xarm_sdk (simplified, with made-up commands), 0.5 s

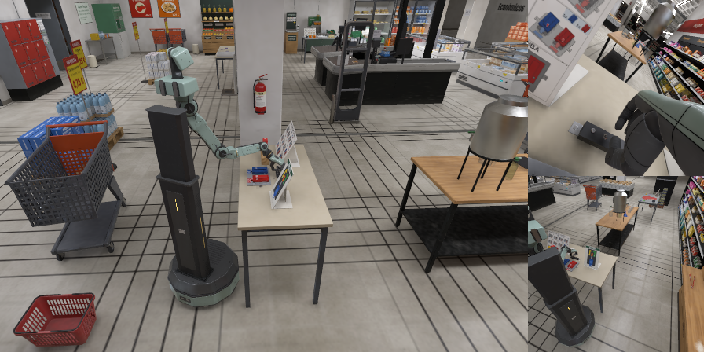R 537 -457 906, 0 0 -100, 29 -96 0, 5, tips 22 39 128, 24 74 131, 8 52 89, -13 48 80. Base. Camera -1429 -1126 2133, 79 32 -52, 37 -93 0
arm.set_servo_cartesian([536.8, -456.6, 906.0, 179.9, 0.0, 16.9])
arm.set_gripper_position(38)
arm.move_thumb(22.2, 39.0, 128.5)
arm.move_index(23.9, 74.1, 130.7)
arm.move_middle(8.2, 52.4, 89.3)
arm.move_ring(-13.3, 48.2, 79.5)
base.move(0.0, 0.0, 0.0)

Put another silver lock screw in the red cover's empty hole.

arm.set_servo_cartesian([545.2, -454.3, 887.8, 179.9, 0.0, 16.9])
arm.set_gripper_position(37)
arm.move_thumb(22.3, 39.1, 128.5)
arm.move_index(23.9, 73.9, 130.0)
arm.move_middle(7.4, 52.1, 89.0)
arm.move_ring(-13.3, 48.5, 78.9)
